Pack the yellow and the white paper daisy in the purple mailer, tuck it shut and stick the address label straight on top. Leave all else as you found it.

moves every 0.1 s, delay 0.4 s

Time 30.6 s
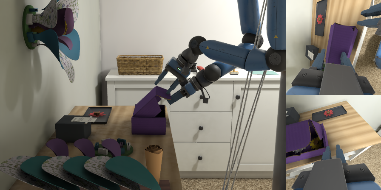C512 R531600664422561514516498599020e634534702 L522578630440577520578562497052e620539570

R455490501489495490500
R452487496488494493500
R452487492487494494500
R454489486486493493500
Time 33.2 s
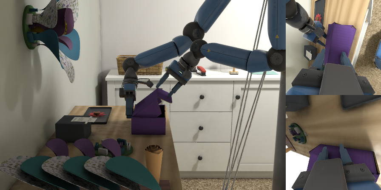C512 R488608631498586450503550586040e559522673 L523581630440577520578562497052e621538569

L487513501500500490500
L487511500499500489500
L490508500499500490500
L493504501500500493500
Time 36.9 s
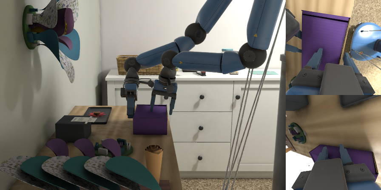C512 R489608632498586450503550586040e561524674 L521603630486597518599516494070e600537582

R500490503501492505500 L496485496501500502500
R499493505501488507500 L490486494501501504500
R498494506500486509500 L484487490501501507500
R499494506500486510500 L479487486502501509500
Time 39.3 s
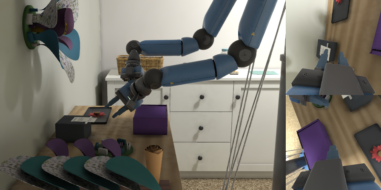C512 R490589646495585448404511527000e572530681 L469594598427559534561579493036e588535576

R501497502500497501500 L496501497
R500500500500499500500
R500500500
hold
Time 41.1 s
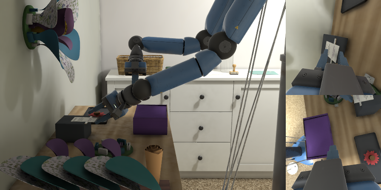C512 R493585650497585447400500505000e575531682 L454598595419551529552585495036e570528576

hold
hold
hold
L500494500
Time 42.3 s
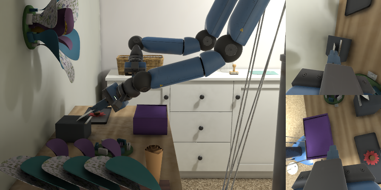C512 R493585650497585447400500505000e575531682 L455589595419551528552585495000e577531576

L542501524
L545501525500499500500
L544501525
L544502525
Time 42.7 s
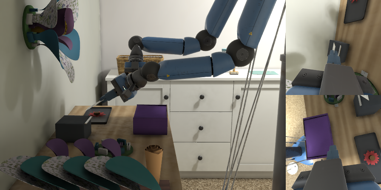C512 R493585650497585447400500505000e575531682 L464583603419552527552585495000e588535577

L544502525
L544502526501499500500
L543502525
L541502523
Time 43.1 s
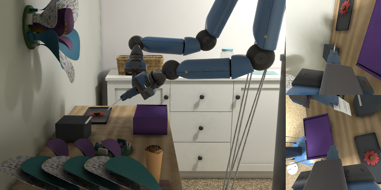C512 R493585650497585447400500505000e575531682 L484584614419552526553585496000e605539577

L536501520500500500500
L526501515500499500500
L516501510
L507501505
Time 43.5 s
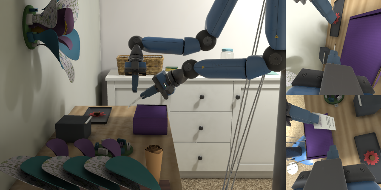C512 R493585650497585447400500505000e575531682 L503584625418552526553585497000e619539572

hold
L500500500
hold
hold
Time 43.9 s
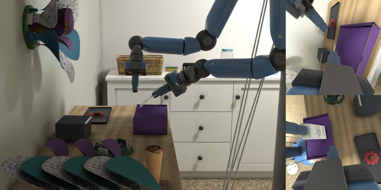C512 R493585650497585447400500505000e575531682 L514585630418551525552585497000e623538568

L499505501
R501500499 L497510502
R503503495502500500500 L498512502
R505506489504500500500 L501514501
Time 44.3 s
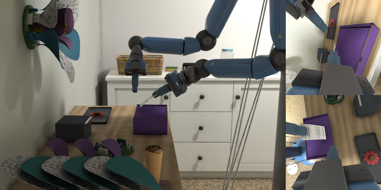C512 R493585650497585447400500505000e575531682 L514585631418552525553585497000e623538567

R510510479506500499500 L505513501
R514514472508500499500 L508511500
R516517469510500500500 L508511499
R516518470512500500500 L506512499
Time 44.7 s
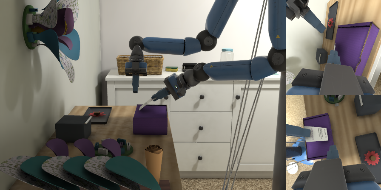C512 R494586649497586449400500505000e575532682 L513589631418552525553585497000e622538568

R511517478512500499500 L504511499
R506515487510500499500 L503509500
R503513494507500500500 L501506501
R502511498503500500500
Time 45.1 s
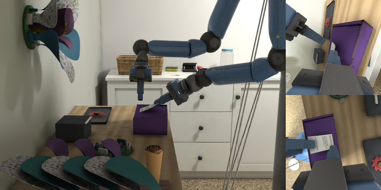C512 R500593637498592461400500505000e579533677 L516595631418551525552585497000e622538568

R501509500501500500500
R500507500 L500499500500500500513
hold
R500504500
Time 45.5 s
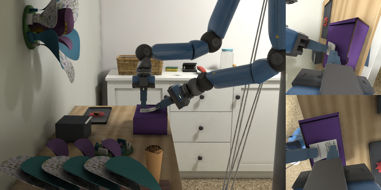C512 R503599631499596474400500505000e579532672 L517598631418552525553585497000e621538568

hold
hold
L500500500
hold
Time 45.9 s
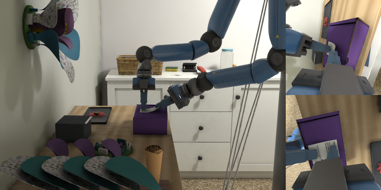C512 R503601631498597474400500505000e578532672 L517598631418551525552585497006e621538569

hold
hold
hold
hold
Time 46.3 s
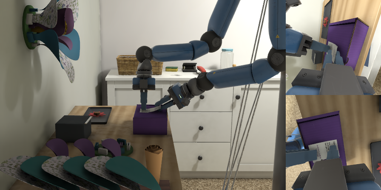C512 R503601631498597474400500505000e578532672 L517598631418551525553585497013e621538568

L498501499
hold
L498500500
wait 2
L504497499
L510494497500500500540
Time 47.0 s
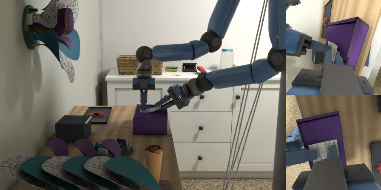C512 R503601631498597474400500505000e578532672 L517598631418552525553585497013e621538568

L515492494500500500540
R501503499 L518489492500500500540
R504498499 L525486486500500500540
R508493499 L530483479500500500540
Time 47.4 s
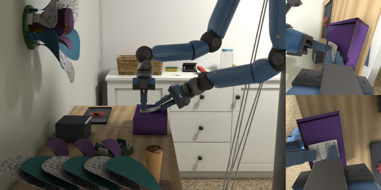C512 R503601631498597474400500505000e578532672 L518597631418551525553585497013e622538568

R517491499 L532483478500500500540
R526494498 L531484479500500500540
R525500499 L523488485500500501540
R517505500 L514493491500500501540
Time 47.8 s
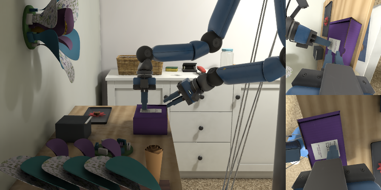C512 R504600631499597474400500505000e579533672 L528592626418552525553585497013e629537560

R508510500 L505497496500500500540
R501511500 L500500499500500500540
R499507500
L500500500
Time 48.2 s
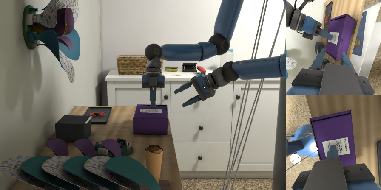C512 R514599631498597474400500505000e588536674 L539586618418551525552585497053e639531548

R501499500
R501492501500500499540
R499481504500500500540
R497473509500500500540
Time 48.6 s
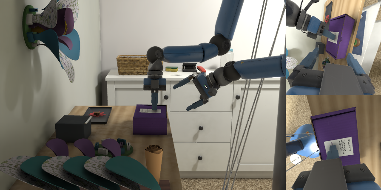C512 R514601630498597474400500505000e590536674 L540585617418551525552585497094e640530547

R497468516500500500540
R496464521500500500540
R496467520500500500540
R496473517500500500540
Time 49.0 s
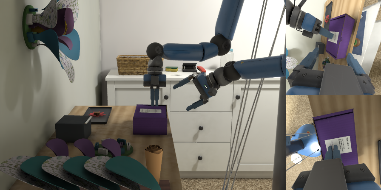C512 R514596632499597474400500505013e590536675 L540585617418551525552585497094e640530546

R497480513500500499530
R498487508
hold
R500499501
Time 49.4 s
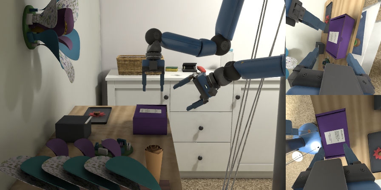C512 R513581640498597474400500506071e590536676 L540585617418551525552585497094e640530546

R501500500
hold
hold
hold
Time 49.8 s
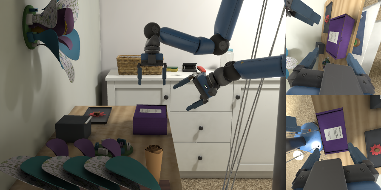C512 R512576643499597474400500505094e589536677 L540585617418551525552585497094e640530546

hold
L501500500
hold
hold
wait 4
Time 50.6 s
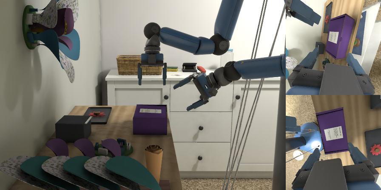C512 R512576643499597474400501505094e589536677 L540585617418551525552585497094e640530546

hold
hold
hold
hold
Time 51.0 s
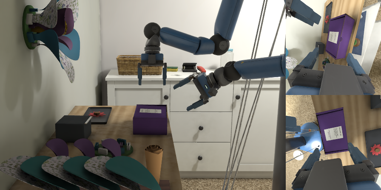C512 R512576643499597474400501505094e589536677 L540585617418551525552585497094e640530546

hold
hold
hold
hold
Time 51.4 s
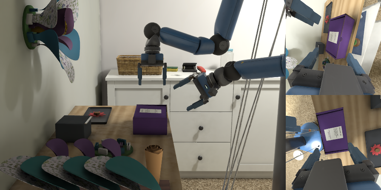C512 R512576643499597474400501505094e589536677 L540585617418551525552585497094e640530546

done
